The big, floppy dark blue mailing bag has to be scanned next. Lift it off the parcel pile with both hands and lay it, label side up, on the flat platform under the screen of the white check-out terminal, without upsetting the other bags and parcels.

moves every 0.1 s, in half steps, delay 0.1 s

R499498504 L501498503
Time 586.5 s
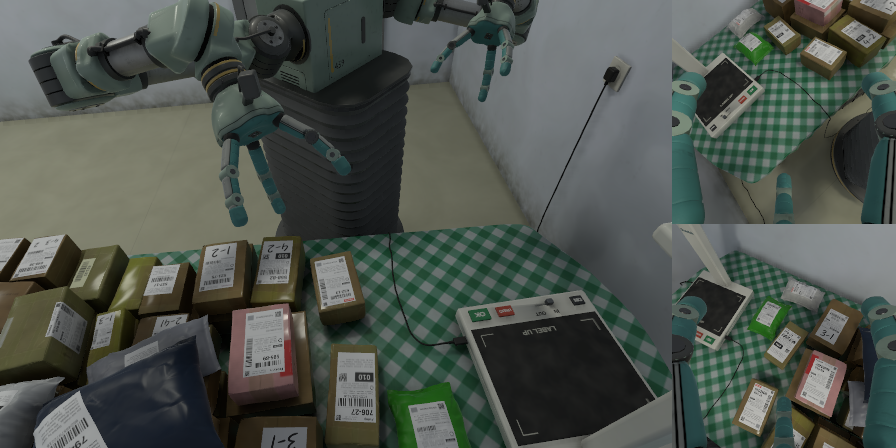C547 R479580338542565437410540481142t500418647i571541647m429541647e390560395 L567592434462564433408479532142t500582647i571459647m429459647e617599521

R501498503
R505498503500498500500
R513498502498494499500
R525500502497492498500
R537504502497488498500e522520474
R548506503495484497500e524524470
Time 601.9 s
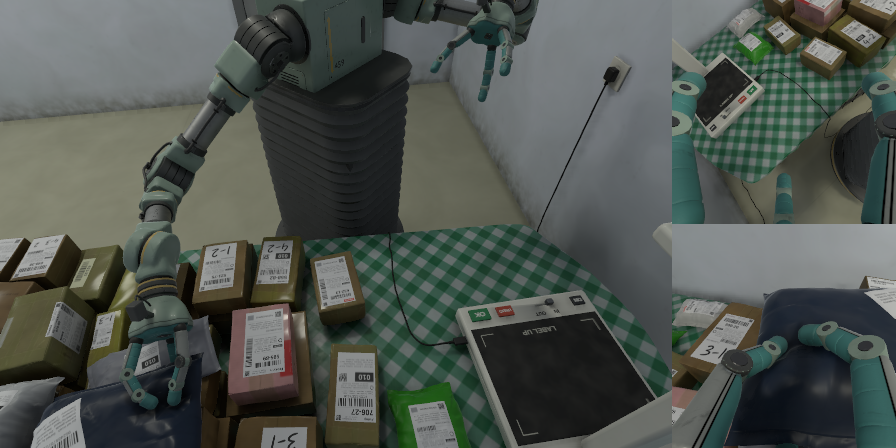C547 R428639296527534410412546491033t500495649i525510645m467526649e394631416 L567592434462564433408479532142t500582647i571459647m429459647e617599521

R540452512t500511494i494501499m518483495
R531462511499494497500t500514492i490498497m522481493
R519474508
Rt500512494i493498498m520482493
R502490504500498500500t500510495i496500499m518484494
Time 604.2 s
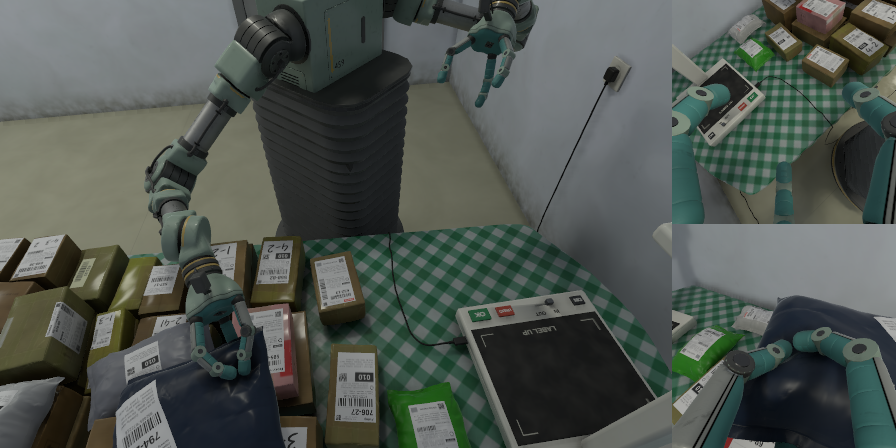C547 R458633304548530418418547469023t500500647i518508643m469523648e396631412 L565594426460561432408476532110t500567648i553469647m447469647e615602515

R558508579495472497500t500504498i505505502m511488497 L446554400488498514500t500497500i499500500m501500500e445574423
R551510586495472497500t500504498m511488497 L429560415488498514500t500500499i503498500m497498500e438584433
R544512591496474495500i504504502 L413566432487498516500t500505499i509495499m491495499
R540512593496476495500i502503501m513487497e475496539 L405570445486496517500
R537512593496476495500t500507496i499502500m515486496e473492537 L402572448488496518500
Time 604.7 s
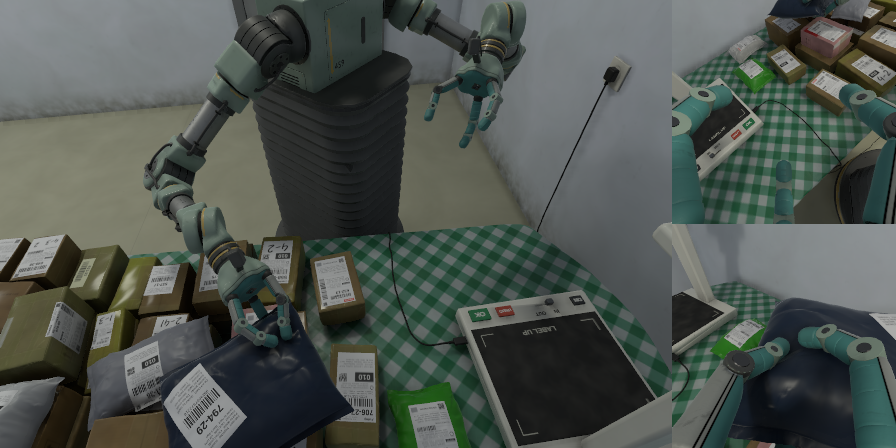C547 R470635319563527427426548453030t500497648i522511645m467524649e392631418 L554605406455552427411470533108t500563646i553469647m447469647e604616501

R537512593498476496500i497501499m516486495e474490536 L406574446488498518500
R534512594498478496500t500509495i496499499m517485495e476490537 L415576437488498518500
R533512593498480496500t500510495i495499499m518486495e476492537 L424580429487498516500
R530512596497480498500i496499499m518486495e478490538 L430582424487498516500
R529512598497480498500m518487495e478490538 L437586421487498516500
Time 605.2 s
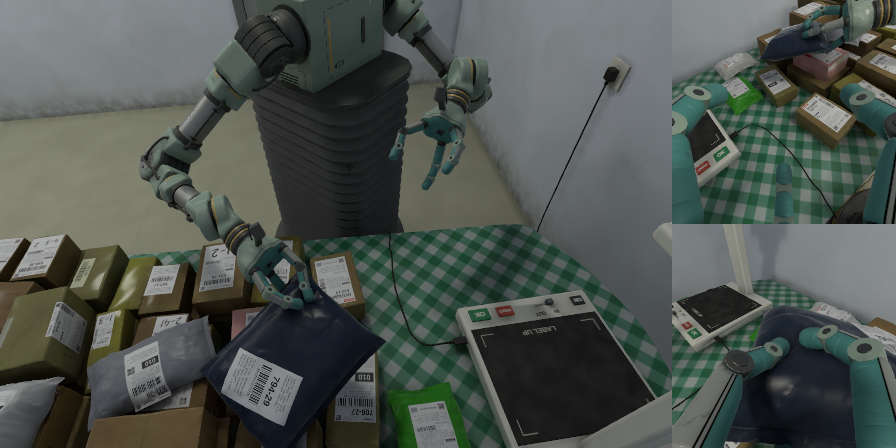C547 R478639337574524437435549441029t500497648i522512645m467522648e387630427 L535621394451540423415461535111t500563646i555468646m445468646e587635494

R529510598498480496500t500507496i499500500m517487496e479488536 L439588422489498517500
R528512597498482496500i500501500m516488496e479486532 L440590423489496517500
R528512597499482497500e479484529 L443590427490496515500
R528512597499482497500t500506497i501501500m515488496e481482526 L447588432488496514500
R526510589499482497500i500501500m516487496e482482520 L456576443491498511500
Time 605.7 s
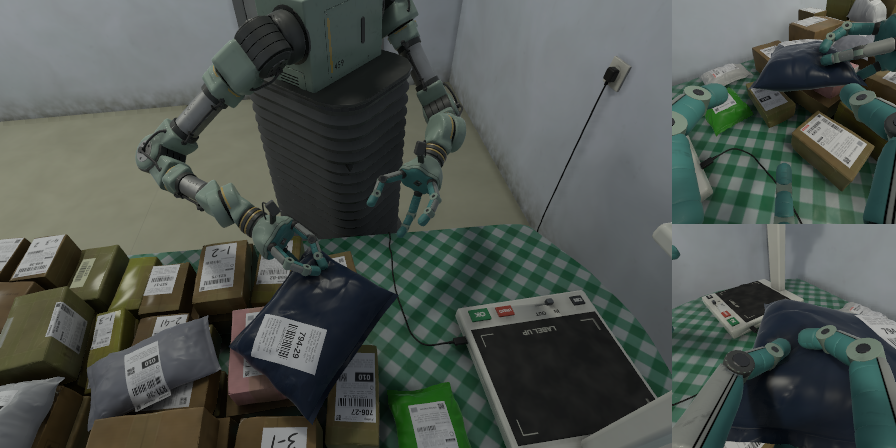C547 R484642357582522447444549433028t500498647i521511645m467523648e383629435 L522639377448528419419454537111t500563646i555468646m445468646e567646489

R523508575498486499500e484482513 L466560457492498509500
R516504553498490499500t500507496i499501500 L480538472
R509500530 L489520488
hold
Rm517486496
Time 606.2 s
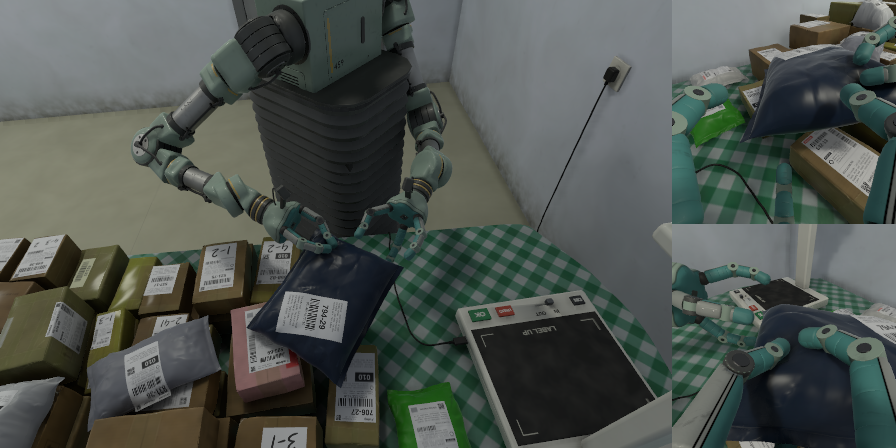C547 R488644370586521454450548428029t500498648i522511645m467523648e380626439 L516650368447521418421451538111t500563646i555468646m445468646e557649486

Rt500508495i498500499m518486495
Ri497500499
hold
Rt500509495i496499499m519485494
Rt500511494i494498498m522484493 L501494503
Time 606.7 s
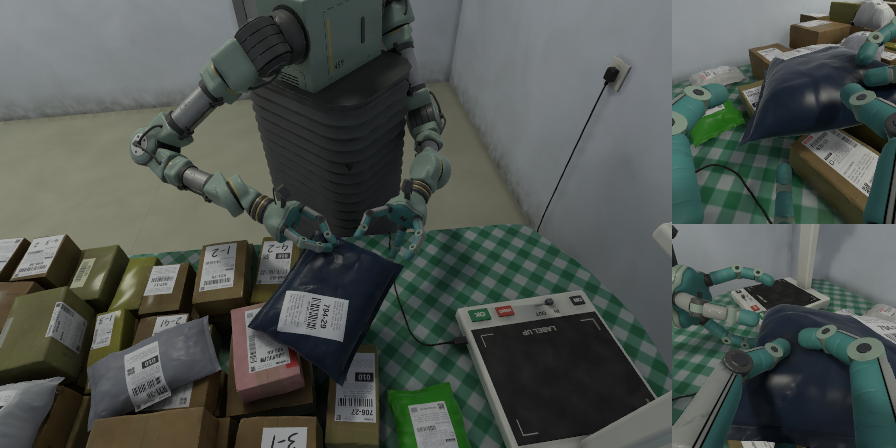C547 R488644370587521455451548428028t500498647i521511645m467523648e380626438 L516651368447521418421451538111t500563646i555468646m445468646e556649486

Ri494498498 L499492504
hold
Rt500509495i497500499m519485494
Rt500507496i499501500m517486495
Rt500506497i501502501m515487496
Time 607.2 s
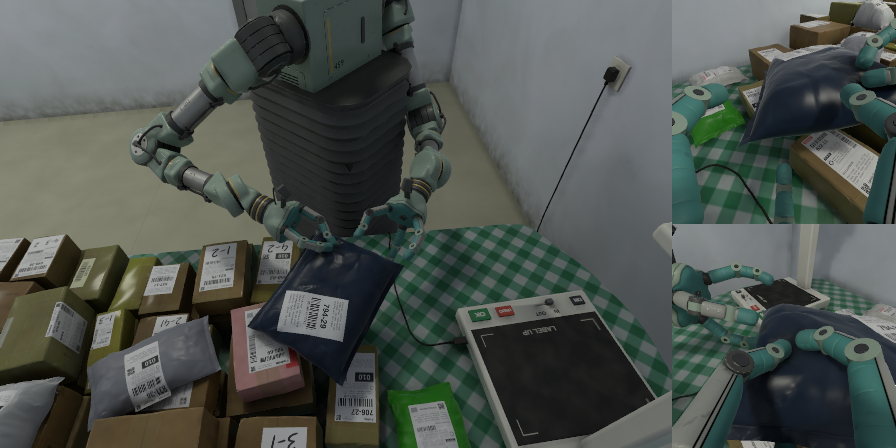C547 R488644370587521455451549428024t500499647i519510644m469522648e380626438 L516650368447521418421451538111t500563646i555468646m445468646e556649486

Rt500505497i501502501m514488496
Rt500506497i501502500m514488496
Rt500506497i501502500m513488496
Rt500506497i501502500
Rt500507496i499501500m515487496
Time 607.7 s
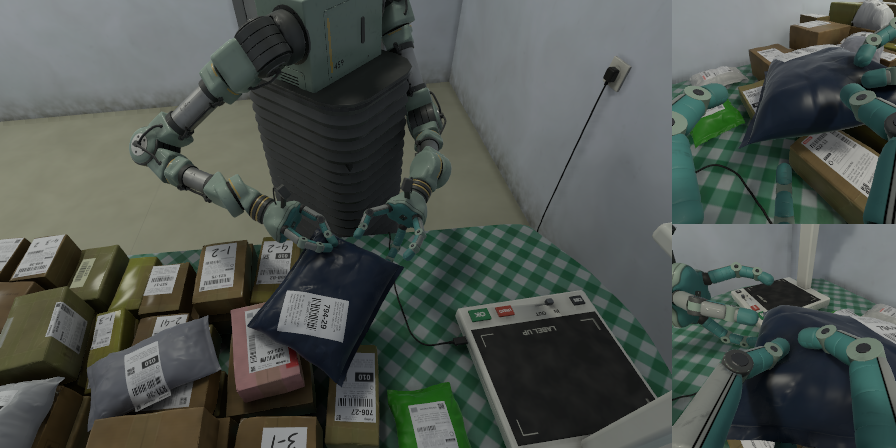C547 R488644370587521455451548428029t500497648i522511645m467523649e380626438 L516650368447521418421451538111t500563646i555468646m445468646e556649486

Rt500509495i497500499m518486495
Rt500511494i495498498m520485494
hold
Ri496499499
Rt500509495
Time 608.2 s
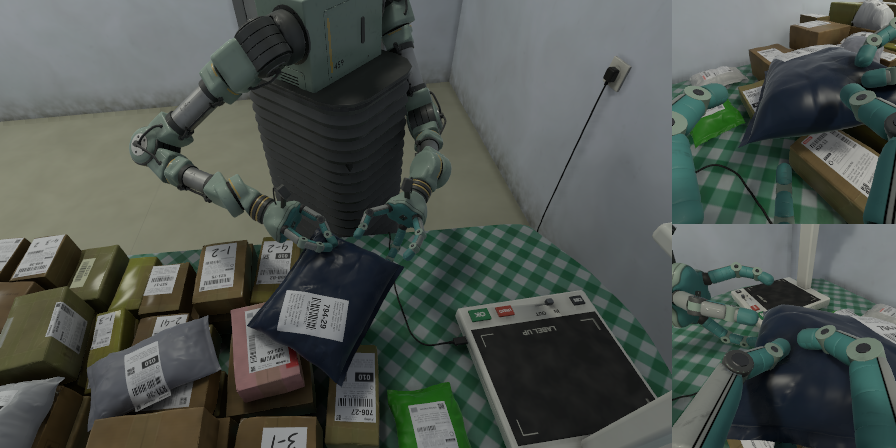C547 R488644370587521455451548428026t500498647i520510644m468522648e380626438 L516650368447521418421451538111t500563646i555468646m445468646e556649486

Rt500508496i499501500m517487495
Rt500507496i500501500m516487495
Rt500507497m515487496
Ri500502501
Rm515488496
Rt500507496i500502500m514488496
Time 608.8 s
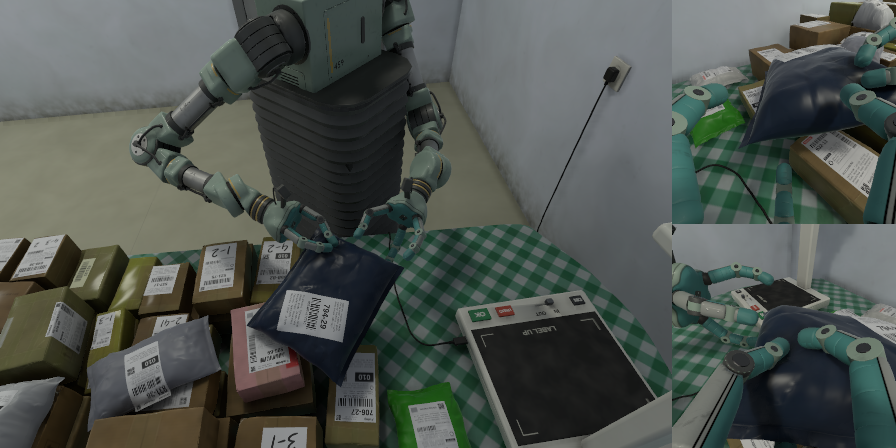C547 R488644370587521455451548428028t500497648i522511645m467522649e380626438 L516650368447521418421451538111t500563646i555468646m445468646e556649486

Rt500506497i501502501m513489497
Rt500505497i502503501m512489497
hold
hold
Rm514489497
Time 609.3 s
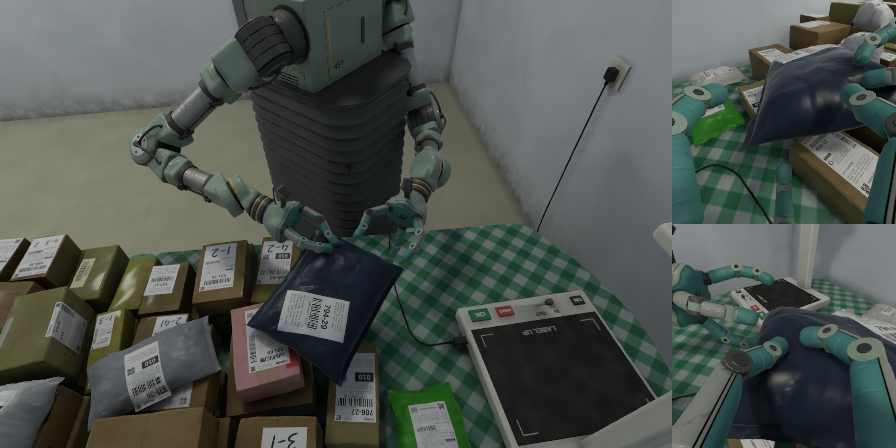C547 R488644370587521455451548428031t500496649i523512646m466523649e380626438 L516650368447521418421451538111t500563646i555468646m445468646e556649486

Rt500508496i499501499m515488496
Rt500509496i498500499m516487496
Le522488495
Rt500509495i497500499m517487495 Le542478494
Le557468489
Ri498500499 L501496503e558462488
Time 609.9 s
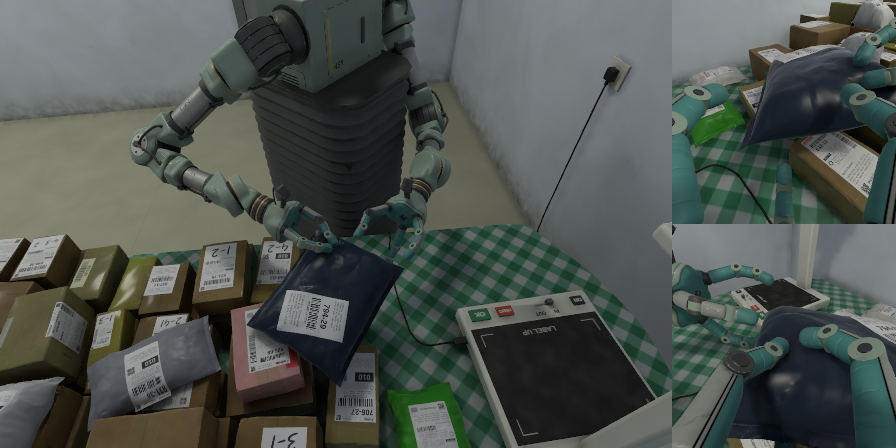C547 R488644370587521455451549428030t500497648i523512645m466523649e380626438 L516650368447521418421451538111t500563646i555468646m445468646e559648485

Ri498500500 Le556458487
Rt500509495i497499499m518486495 L493496496e536462481
Rt500510495i496499499m519485494 L487498484e510472473
L477500473e485478464
Rm518486495 L471500464e471482460
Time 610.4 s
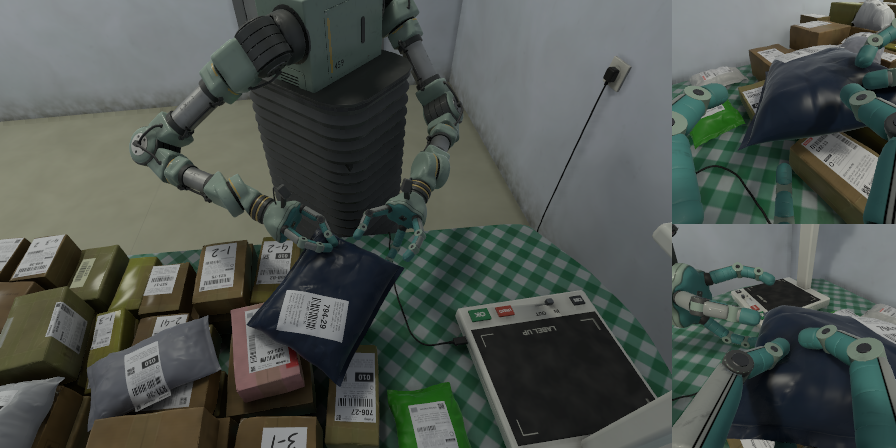C547 R488644370587521455451548428028t500498648i521511645m467523648e380625438 L515650367447521418421451538111t500563646i555468646m445468646e568641483

Rt500508496i499500500 L469500460e466480457
Rt500507496i500501500m516487496 L470498459
Rm515488496 L472500463
Rt500506496i501502500m514488496 L474500466
Rt500506497 L480500475
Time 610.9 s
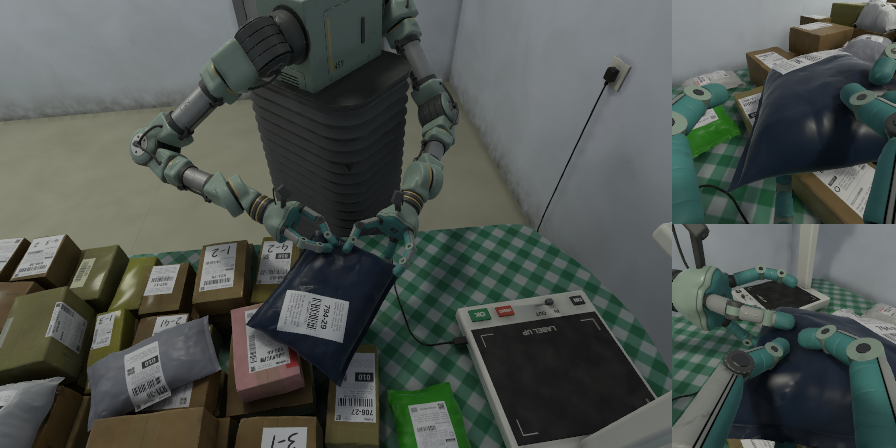C547 R488644370587521455451549428028t500497648i522511645m467523648e380626438 L509651359447521418422451538111t500564646i555468646m445468646e562637475

Rt500507496i499501500m515487496 L487498487500498500500
Rt500510495i496498499m519485495
Rt500512493i493497498m522483493 Lt500499501
Ri494497498m521484493
Rt500509495i497499499m519485494
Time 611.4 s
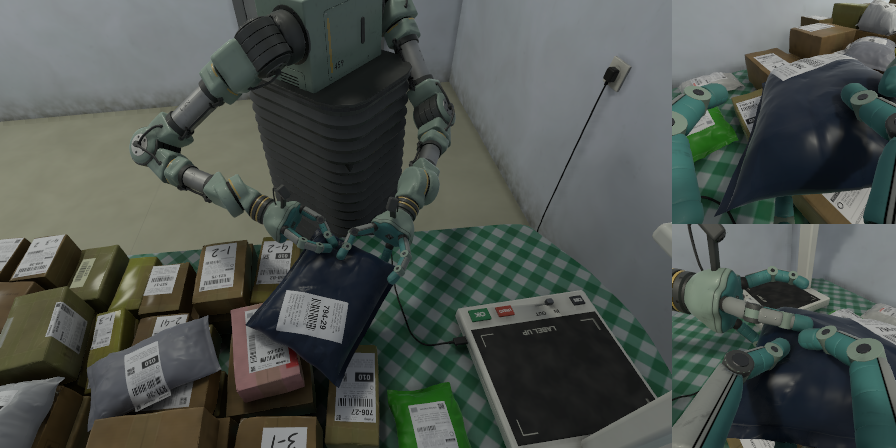C547 R488644370587521455451548428027t500498647i520511644m468523648e380626438 L507651356447521418422451538112t500565646i555468646m445468646e559635472

Rt500507496i500501500m517486495 Lt500498500
Ri501502501m516486496
Rt500506497i502502501m515487496 Lt500497500
hold
hold
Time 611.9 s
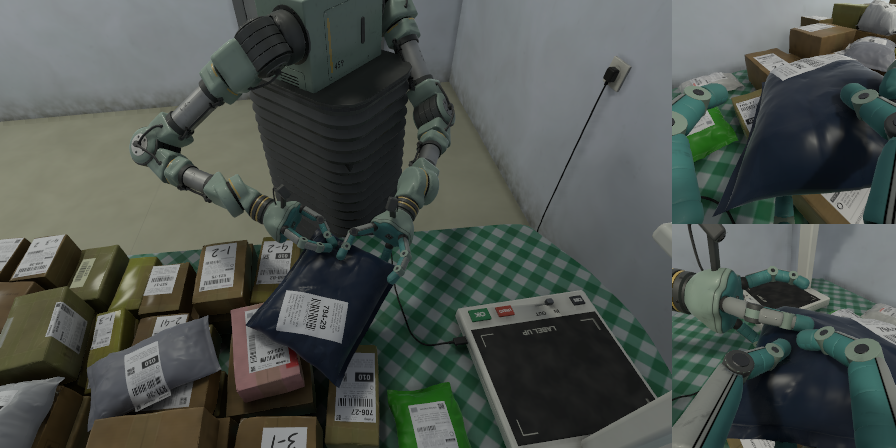C547 R488644370587521455451548428027t500498647i520511644m468523648e380626438 L507651356447520418422451538111t500564646i555468646m445468646e559636472

Rt500506497i502502501m514487496
Rm513488497
Rt500505497i503502501
Rm513488497
Ri502502500
Rt500507497i499500500m514487496
Rt500509495i496499499m517485495 Lt500499501
Rt500511494i494497498m520484494
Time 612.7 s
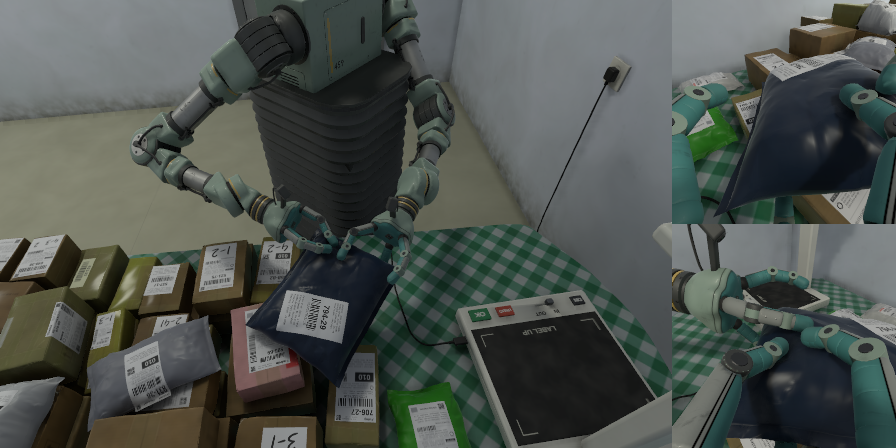C547 R488644370587521455451549428031t500496648i523513645m467524649e380626438 L507651356447520418422451538111t500563646i555468646m445468646e559636472

Rm519484494
Rt500509495i498499499m518485495
Rt500508496m516486495
Rt500507496i500501500 Lt500499500
Rm515487496
Rt500507496i501501500
hold
Ri499500500
Rt500508496i498499500m517486495
Rt500509495i497499499m518485494
Lt500498500
Rm517485495
Rt500508496i499500500m516486496
Rm515486496 Lt500499500
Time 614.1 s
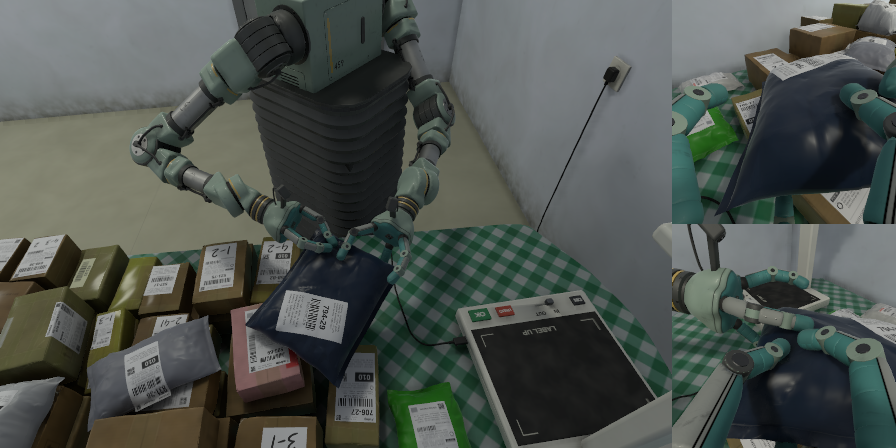C547 R488644370587521455451549428027t500498647i520511644m469523648e380626438 L507651356447520418422451538111t500563647i555468646m445468646e559636472

hold
Ri500501500
Rt500507496m515487496
Ri501501500m514487496 Lt500499500
Rt500506497
hold
Rt500507496m515487496
Rt500508496i499500500
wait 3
Rt500507496i500501500
Rm514488496
Rt500506497i501501501
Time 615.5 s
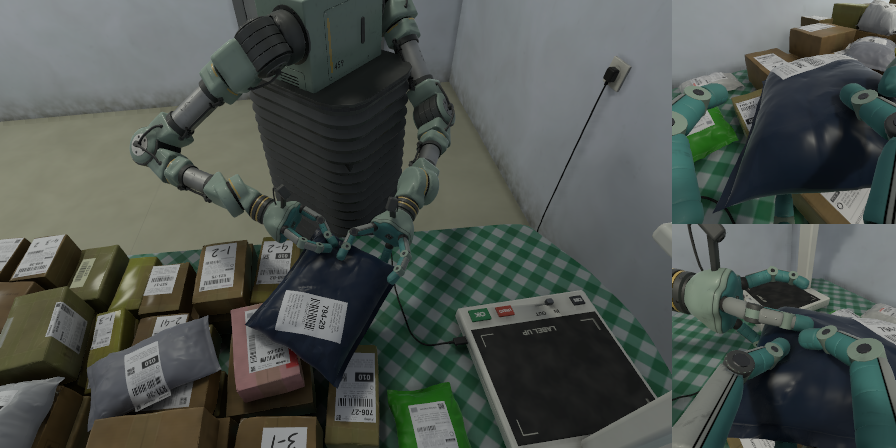C547 R488644370587521455451549428029t500497648i522512645m468523648e380626438 L507651356447521418422451538111t500563646i555468646m445468646e559636472

Rm513488497
hold
Lt500494500i495503500m505503500
L499492502t500488500i489506500m511506500
Ri501501500 L500486500i489506500m511506500
Rt500506497m512488497 L500480500t500491500i489506500m511506500
L502480501t500505500i489506500m510507500
L499480502i490506500m510507500
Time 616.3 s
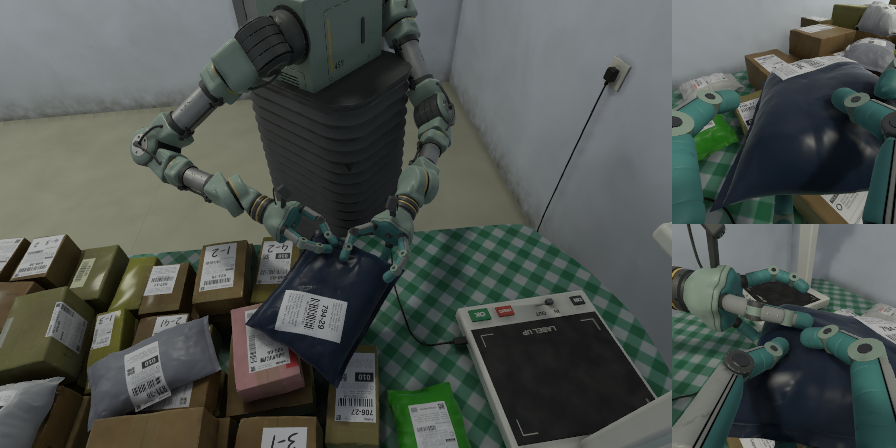C547 R488644370587521455451549428030t500497648i523513645m468523648e380626438 L507650356447521417421451538091t500555646i544474646m454473646e559635471

Rt500507496i499500500m514488497 L501482503i490506500m510507500
Rt500508496m515488496 L498482503i490506500m510507500
Ri497499499 L498482503i490506500m510507500
Ri498500499 L498484503i490506500m510507499
Rt500506497i499500500m513489497 L498484503i490506500m511507499
